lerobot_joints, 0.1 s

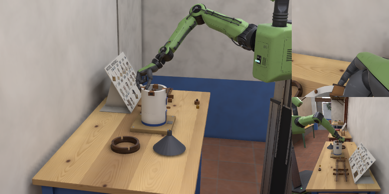R joints -41 112 101 -8 160, 537 -412 1013, 30 49 -82, 83 -55 -3, 12, tips 15 28 124, 15 65 125, 7 45 63, -10 43 56. Torso joints 739. Base. Camera 1254 1366 1643, -36 -87 -34, -92 38 0
{"j1.pos": -40.9, "j2.pos": 112.4, "j3.pos": 101.3, "j4.pos": -7.8, "j5.pos": 159.8, "grip.pos": 13, "thumb_x.pos": 14.9, "thumb_y.pos": 28.2, "thumb_z.pos": 124.3, "index_x.pos": 15.0, "index_y.pos": 65.4, "index_z.pos": 125.3, "middle_x.pos": 6.9, "middle_y.pos": 45.2, "middle_z.pos": 63.0, "ring_x.pos": -9.9, "ring_y.pos": 43.5, "ring_z.pos": 56.0, "t1.pos": 739.4, "forward.pos": 0.0, "left.pos": 0.0, "turn_left.pos": 0.0}

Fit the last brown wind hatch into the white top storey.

{"j1.pos": -40.8, "j2.pos": 112.3, "j3.pos": 101.3, "j4.pos": -7.8, "j5.pos": 159.8, "grip.pos": 16, "thumb_x.pos": 14.9, "thumb_y.pos": 25.2, "thumb_z.pos": 124.3, "index_x.pos": 14.9, "index_y.pos": 68.4, "index_z.pos": 125.3, "middle_x.pos": 6.9, "middle_y.pos": 44.4, "middle_z.pos": 63.5, "ring_x.pos": -9.9, "ring_y.pos": 43.6, "ring_z.pos": 56.0, "t1.pos": 739.4, "forward.pos": 0.1, "left.pos": 0.0, "turn_left.pos": 0.0}
